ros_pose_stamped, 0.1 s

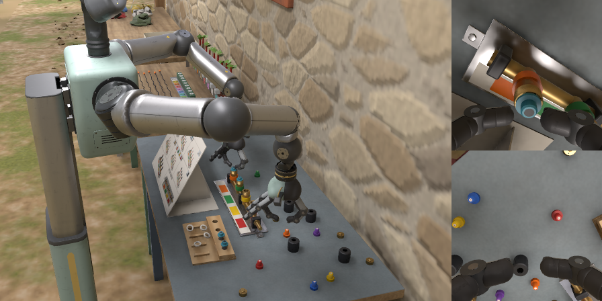R 474 -383 197, -1 0 -100, -82 57 0, 21, tips 0 -20 129, 23 103 129, 0 19 130, -23 103 129. L 520 136 95, -6 -8 -100, 42 -91 5, 21, tips 0 21 129, 23 -101 131, 0 -18 131, -23 -101 131. Base. Camera -68 -1409 1006, 30 84 -45, 94 -34 0
right_pose: {position: {x: 0.4741, y: -0.3829, z: 0.1971}, orientation: {x: 0.465, y: -0.885, z: 0.000, w: 0.003}}
right_gripper: {position: 0.0211}
right_thumb: {thumb_x: 0.0000, thumb_y: -0.0201, thumb_z: 0.1291}
right_index: {index_x: 0.0230, index_y: 0.1027, index_z: 0.1290}
right_middle: {middle_x: 0.0000, middle_y: 0.0187, middle_z: 0.1303}
right_ring: {ring_x: -0.0230, ring_y: 0.1027, ring_z: 0.1290}
left_pose: {position: {x: 0.5201, y: 0.1359, z: 0.0951}, orientation: {x: 0.976, y: 0.213, z: -0.036, w: 0.033}}
left_gripper: {position: 0.0212}
left_thumb: {thumb_x: 0.0000, thumb_y: 0.0206, thumb_z: 0.1292}
left_index: {index_x: 0.0230, index_y: -0.1010, index_z: 0.1306}
left_middle: {middle_x: 0.0000, middle_y: -0.0183, middle_z: 0.1309}
left_ring: {ring_x: -0.0230, ring_y: -0.1010, ring_z: 0.1306}
base: {forward: 0.0000, left: 0.0000, turn_left: 0.000}

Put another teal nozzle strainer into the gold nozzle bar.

right_pose: {position: {x: 0.4711, y: -0.3781, z: 0.2000}, orientation: {x: 0.465, y: -0.885, z: 0.000, w: 0.003}}
right_gripper: {position: 0.0250}
right_thumb: {thumb_x: 0.0000, thumb_y: -0.0221, thumb_z: 0.1291}
right_index: {index_x: 0.0230, index_y: 0.1026, index_z: 0.1291}
right_middle: {middle_x: 0.0000, middle_y: 0.0207, middle_z: 0.1303}
right_ring: {ring_x: -0.0230, ring_y: 0.1027, ring_z: 0.1291}
left_gripper: {position: 0.0214}
left_thumb: {thumb_x: 0.0000, thumb_y: 0.0208, thumb_z: 0.1294}
left_index: {index_x: 0.0230, index_y: -0.1017, index_z: 0.1300}
left_middle: {middle_x: 0.0000, middle_y: -0.0184, middle_z: 0.1309}
left_ring: {ring_x: -0.0230, ring_y: -0.1017, ring_z: 0.1300}
